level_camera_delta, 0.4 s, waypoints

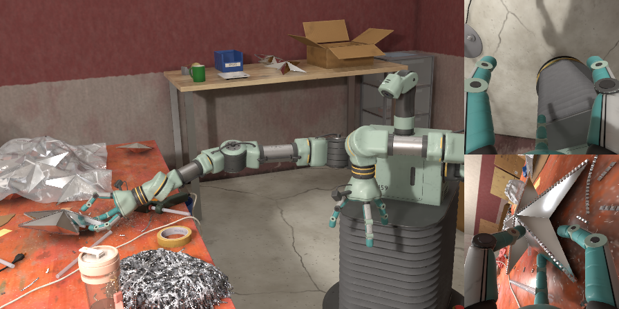R -474 643 1502, -92 32 -23, 32 95 1, 57, tips 0 -37 147, 32 18 147, -31 18 147. L 316 615 1281, 0 100 0, -86 0 50, 142, tips 0 82 147, 71 -41 147, -71 -41 147. Camera 1378, -2 29 96, 100 5 0

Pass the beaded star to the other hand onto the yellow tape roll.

R481499493496502503499t500500500i500500500m500500500 L500500500500500500500
